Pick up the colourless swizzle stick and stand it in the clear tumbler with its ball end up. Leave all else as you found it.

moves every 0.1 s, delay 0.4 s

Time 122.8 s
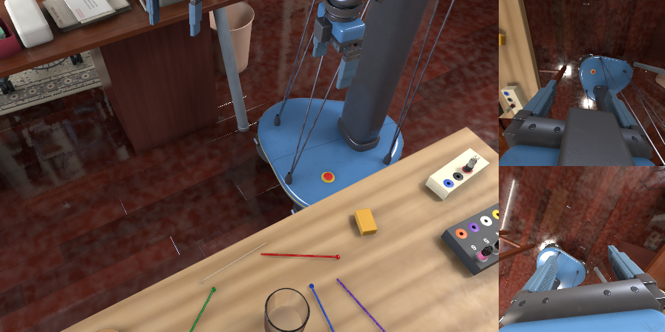C554 R457649458493598484408499538094e512609526 L542648421500600500462500593094e597613474

hold
L496500493500500501500
L490500483499499502493
L481500470497498504500
L473499458496498507488
L470498451496497508500
L469498449496497509489
L469498449495497509500
L470497450495496509489
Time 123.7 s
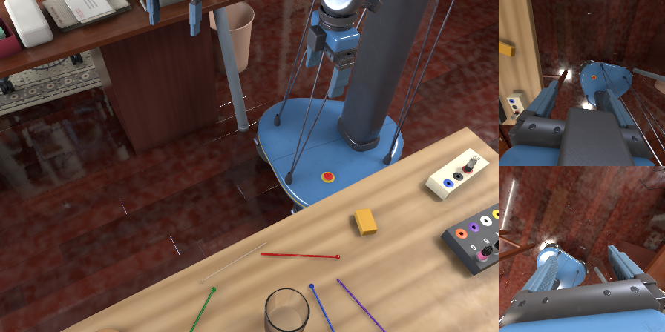C554 R457649458493598484408499538094e512609526 L536648411495600497461501592080e591615470

L470497450495496509500
L469497450495497509490
L469498449495497508500
L469499449495497508492
L469499450494497509500
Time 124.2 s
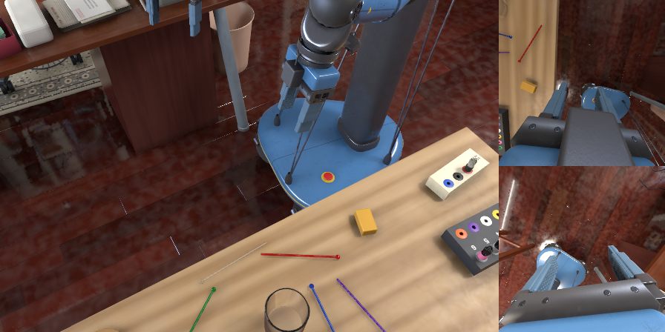C554 R457649457493598484408499538094e512609526 L519647383479597489455501589054e576617453

L469500450494496509500
L470502451495496509500
L470504451495497509500
L470508453495497509500
L472512458496497508500
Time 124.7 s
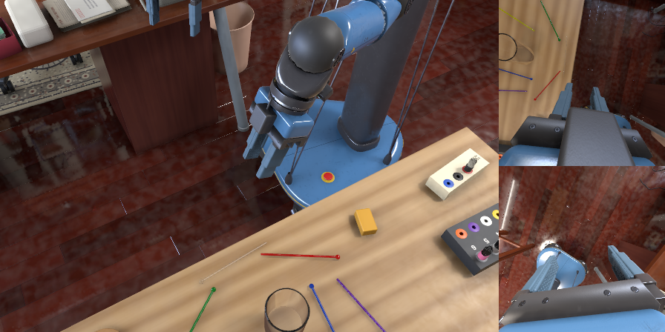C554 R456649457493598484408499538094e512609526 L502647355465591478450501586036e564614435

L478515468497498505500
L485516480498499503500
L492514490498499502500
L496508496
L498503500
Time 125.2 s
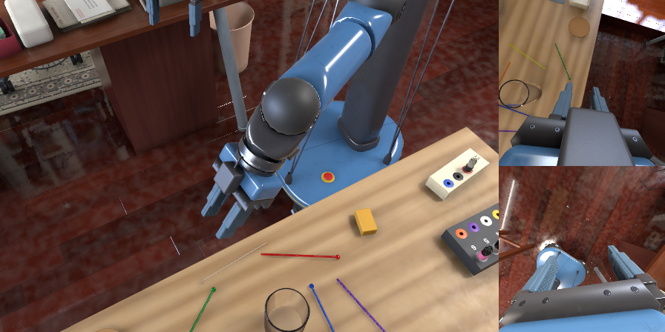C554 R457649457492598484408499538094e512609526 L486651329454583470445500583036e555606417

L500501501
hold
hold
hold
R500502500 L500503500
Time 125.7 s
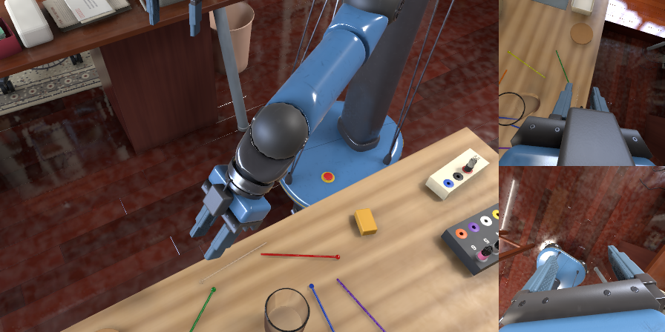C554 R457649458493598484408499538094e512609526 L483656325452582468444500583036e552603412

R500508501e500509500 L500509500e500508499
R500516501e500518500 L500516500e500517500
R500523500e500522500 L500523501e500521500
R500525499e501521501 L500525500e500520499
R500523500e501520501 L500523500e500520499
R501519501e500520500 L500519500e500520500
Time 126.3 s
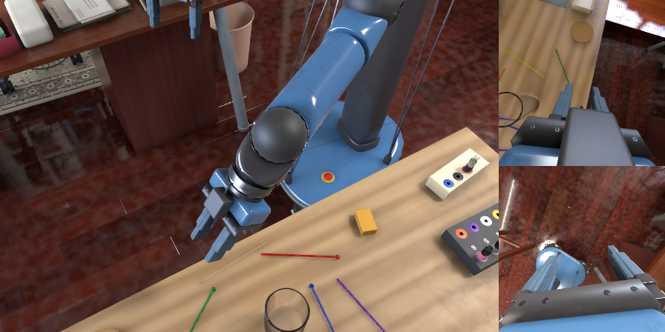C554 R457652458493598484408499538094e512610526 L483659325452582468444500583036e552604412

R501519501e500520500 L500518500e500520500
R500518500e500520500 L500517501e500520500
R500513500e499519499 L500512500e500520500
L500506500
hold
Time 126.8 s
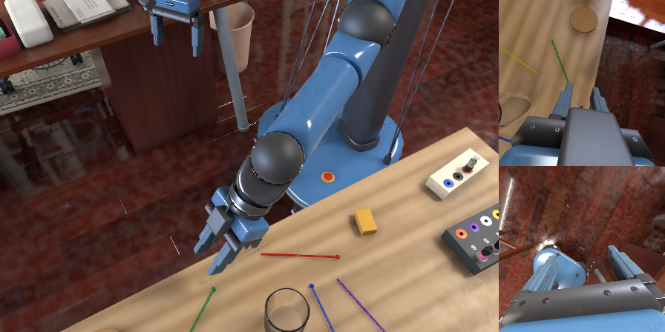C554 R457665458493598484408499538094e512622526 L483672325452582468444500583036e552615412

hold
L501500501
hold
L500502500500500500480
L498510498
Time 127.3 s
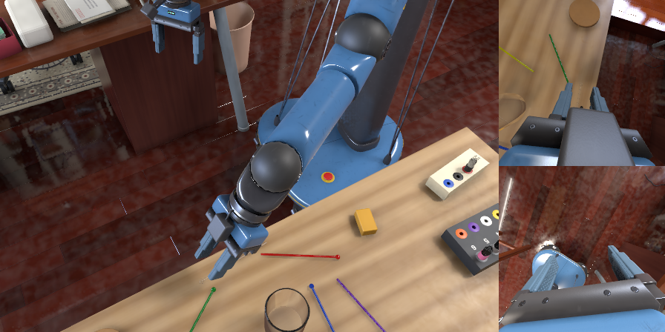C554 R456669458493598484408499538094e512629526 L483676325452582468444500583036e552623412

L497517497
L497518498
L497515498
L498511499
L499507499
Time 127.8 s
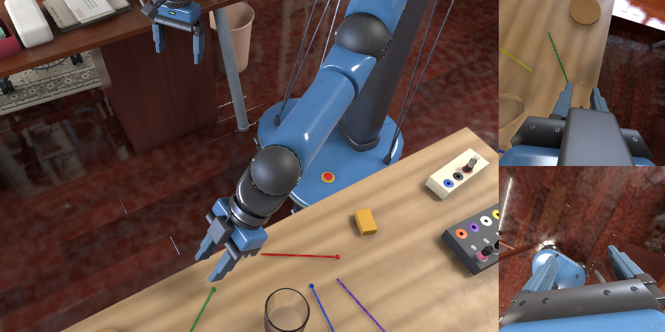C554 R457669458493598484408499538094e512629526 L482679324452582468444500583036e551622412

hold
L500501500
L500500501501501500484
hold
L500500500500500500500
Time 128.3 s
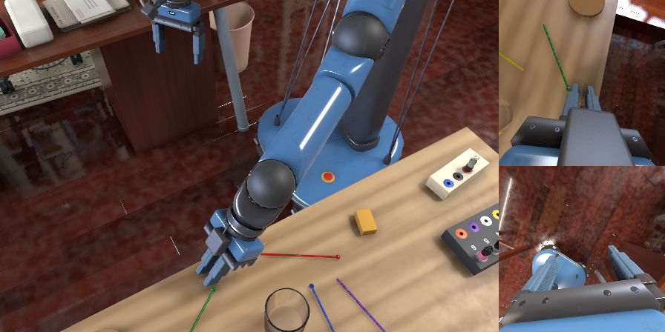C554 R457669458493598484408499538094e512629526 L481686323452582468444500583016e550620409

hold
hold
hold
hold
hold
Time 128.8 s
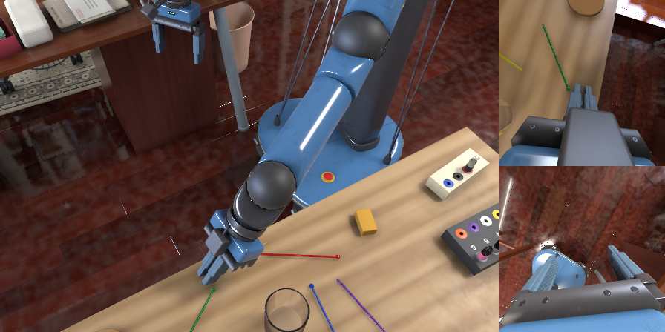C554 R457669458493598484408499538094e512629526 L481686323452582468444500583003e549620409

L500492499
L501482498498500502500
L502467494494499509500
L503454489490499516500
L507446483486499520500
L511442478484498523500
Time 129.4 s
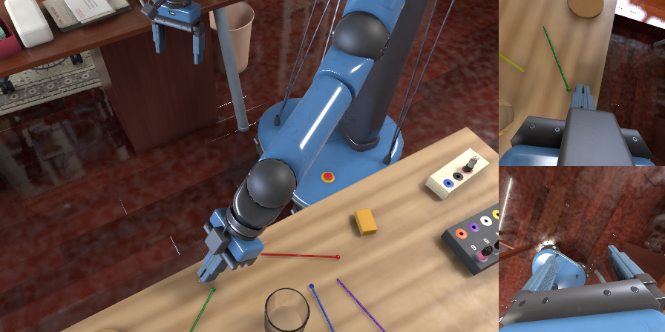C554 R457669458493598484408499538094e512629526 L481684323452582468444500583002e550620409

L515442473483498525500
L518445469483499525500
L520452467483499523500
L522458466484498522500
L523466467486498520500
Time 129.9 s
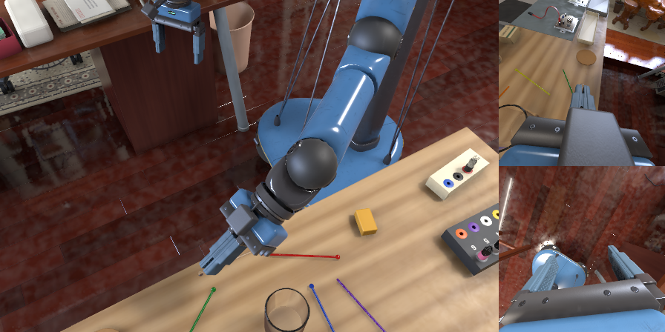C554 R457669458493598484408499538094e512629526 L485657315430552451442500582002e559626416

L523475469488498516500
L519485476492498510500
L512493485496499506500
L506497493498500503500
hold
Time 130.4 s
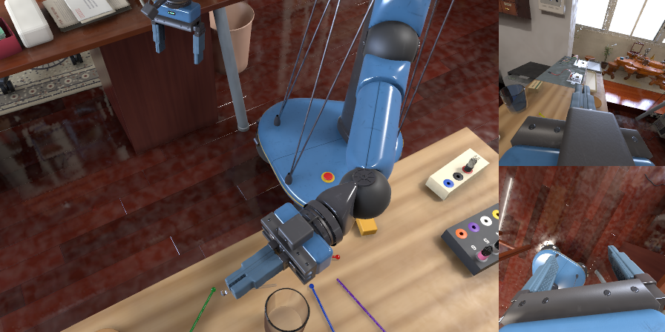C554 R457669458493598484408499538094e512629526 L496634297420505441441500580002e564624410

hold
hold
hold
hold
L502509501
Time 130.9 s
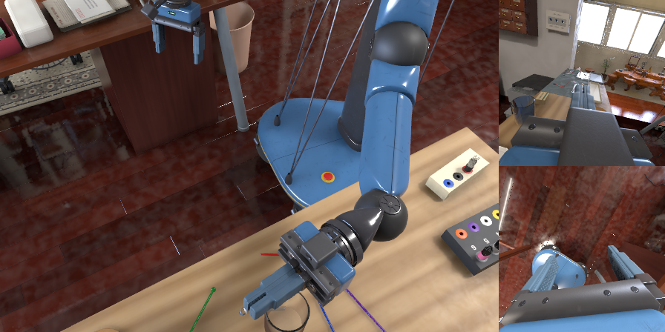C554 R457669458493598484408499538094e512629526 L501631291420495440440500580002e566621404

L504518503
L506525505
L507530505
L507532505
L506529505
L505524505
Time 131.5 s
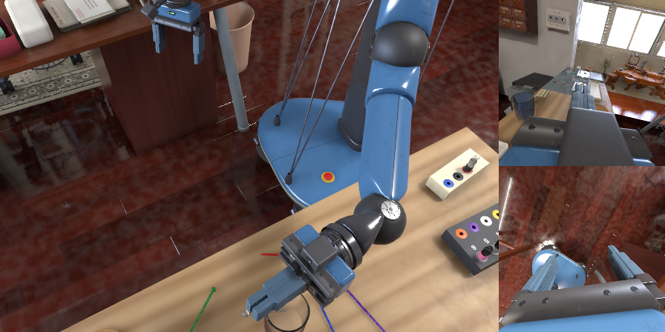C554 R457669458493598484408499538094e512629526 L502636292420495440440500580002e566621404

L505519504
L503513502
L502508501
hold
hold
